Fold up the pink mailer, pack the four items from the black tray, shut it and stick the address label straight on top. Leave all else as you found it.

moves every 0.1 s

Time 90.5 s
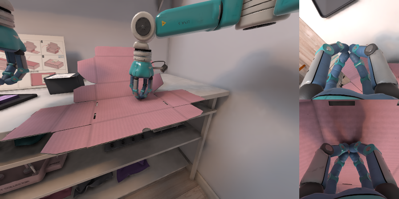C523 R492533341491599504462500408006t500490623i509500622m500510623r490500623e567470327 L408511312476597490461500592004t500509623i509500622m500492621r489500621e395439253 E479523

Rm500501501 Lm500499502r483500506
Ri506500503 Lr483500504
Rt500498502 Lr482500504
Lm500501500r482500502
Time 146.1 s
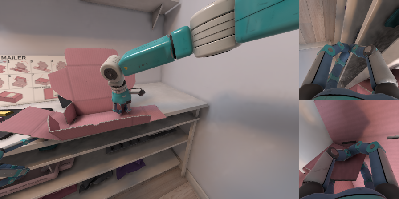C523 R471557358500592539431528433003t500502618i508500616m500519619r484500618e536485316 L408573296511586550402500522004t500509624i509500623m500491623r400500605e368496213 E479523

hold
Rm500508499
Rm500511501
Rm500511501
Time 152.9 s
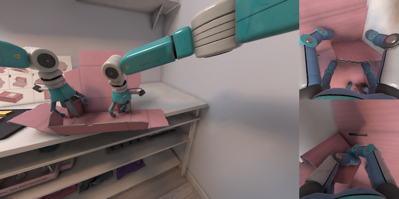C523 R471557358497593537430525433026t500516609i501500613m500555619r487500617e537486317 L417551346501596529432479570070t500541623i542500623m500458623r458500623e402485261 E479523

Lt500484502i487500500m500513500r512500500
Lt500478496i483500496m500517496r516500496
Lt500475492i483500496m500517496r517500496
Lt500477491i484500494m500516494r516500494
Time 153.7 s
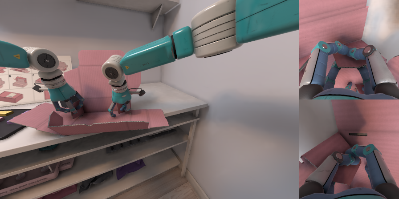C523 R471557358497593537430524432026t500516609i501500613m500555619r487500617e537486317 L417551346501596529432479570004t500501619i509500616m500484619r486500618e402485261 E479523

Lt500483491i488500493m500514491r513500492
Lt500483489
R503506501 Li488500492
R503503501
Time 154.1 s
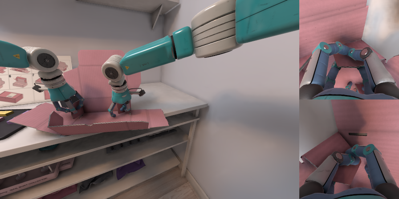C523 R471557358497593537430524433025t500516609i501500613m500555619r487500617e537486317 L417550346501596529432479570003t500500620i509500617m500484619r486500618e402485261 E479523

R503499500
hold
Ri488500490m500498498
R502500501m500500497
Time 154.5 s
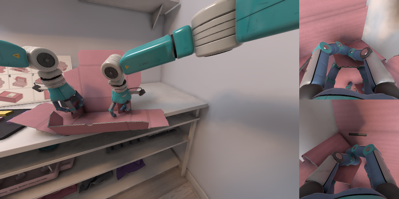C523 R471556357498593537430526433024t500516609i500500613m500553620r487500617e537485317 L417550346501596529432479571003t500500620i509500617m500484619r486500618e402485261 E479523

Rm500501497
Rm500501497
Rt500486508i505500505m500494504r493500498
Rt500480512i515500508m500494504r492500499
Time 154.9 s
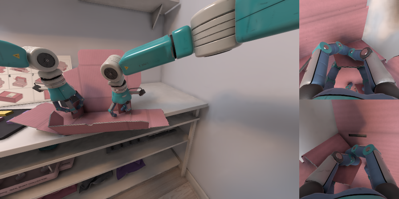C523 R471557358500592538431528433024t500515609i501500614m500552617r486500617e537485317 L417550346501596529432479571003t500500620i509500617m500484619r486500618e402485261 E479523

Rt500479513i515500508m500494504r490500502
Rt500483511i512500505m500494504r496500504
R500500500t500488506m500493504r502500503
Rt500491502m500493503r506500501
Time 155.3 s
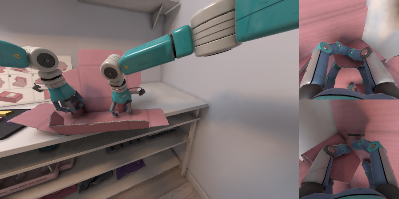C523 R471556357499592538430527433039t500493623i517500623m500546622r479500619e537485317 L417550346501596529432479571003t500500620i509500617m500484619r486500618e402485261 E479523

Rt500495499m500493503
Rt500499498m500494503
Rt500506495m500498502
Rt500510496m500501501
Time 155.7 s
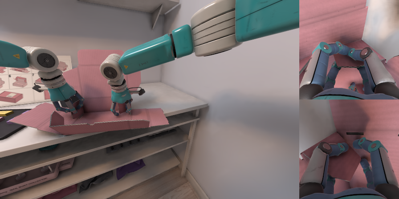C523 R471556357499592538430527433038t500490621i518500623m500541625r484500619e537485317 L417550346501596529432479570003t500500620i509500617m500484619r486500618e402485261 E479523

Rt500511498m500505499
hold
hold
hold
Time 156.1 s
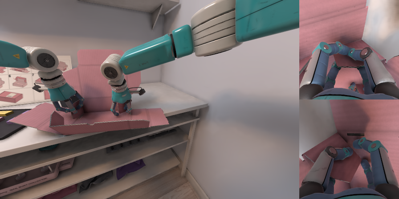C523 R471556358499592538430527434030t500500619i518500623m500543624r484500619e537485317 L417550346501596529432479570003t500500620i509500617m500484619r486500618e402485261 E479523

hold
R500501498499504500500
R500501497497509500500
R499501496495512500500t500488504m500502499
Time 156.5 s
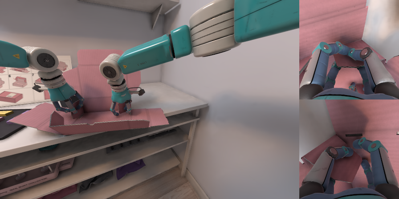C523 R472556357502593536425525439029t500500619i518500623m500543624r484500619e536485316 L417550346501596529432479570003t500500620i509500617m500484619r486500618e401485261 E479523

R498500496495512501500t500485503m500503499
R499499496496511501500t500487502m500505499
R499498497496511501500t500490500m500505500
R499498497495512501500t500502497m500501501
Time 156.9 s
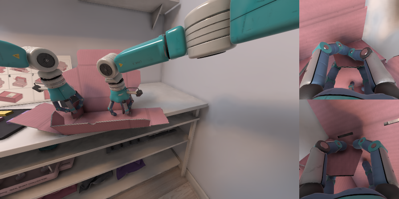C523 R471556356506596528415520451050t500484622i518500623m500548623r484500619e532486314 L417550346501596529432479570003t500500620i509500617m500484619r486500618e401485261 E479523

R499498497495511501500t500511496m500498501
R500498498497507500500t500514498
Rt500509502
Rt500510500
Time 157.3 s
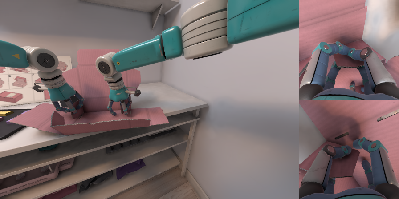C523 R471556355508597524411518458036t500496621i518500623m500545624r484500619e530487313 L417550346501596529432479570003t500500620i509500617m500484619r486500618e402485261 E479523

R500499499t500506501
Rt500498503
Rt500489505r502500499 L500499499
Rt500485503r503500498
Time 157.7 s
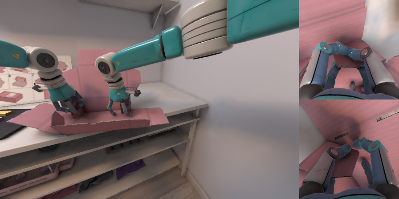C523 R471556355508597524411518458039t500493626i518500623m500545624r484500619e530487312 L417550346501596529432479571003t500500620i509500617m500484619r486500618e401485261 E479523

Rt500489500r502500498
Rt500487500r500500499
Rt500493499r499500501
Rt500504496
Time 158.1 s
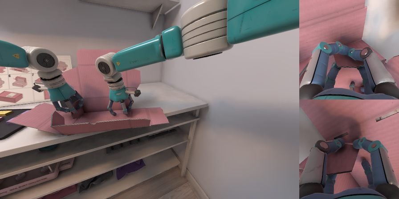C523 R471556355508597524411518458052t500480625i518500623m500545624r484500619e530487312 L417550346501596529432479570003t500500620i509500617m500484619r486500618e401485261 E479523

R500498499500501500500t500510498
R500498498498505501500t500510499
R500497497495508502500t500509500
R501498497t500511499
